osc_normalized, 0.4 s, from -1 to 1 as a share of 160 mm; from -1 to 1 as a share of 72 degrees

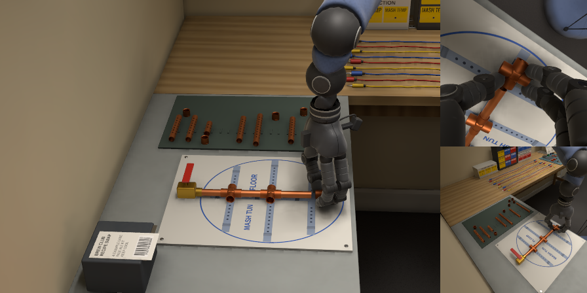R 568 2 32, 0 0 -100, -84 55 0, 25, tips 0 -24 176, 15 25 178, -15 22 177. Base. Camera -17 1129 913, 51 -68 -52, -82 -58 -5

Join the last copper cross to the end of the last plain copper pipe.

[0.013, -0.002, -0.011, 0.002, 0.000, -0.002, 0.87, 0.000, 0.000, 0.000, 0.000, 0.000, 0.000, 0.000, 0.000, 0.000, 0.000, 0.000, 0.000]
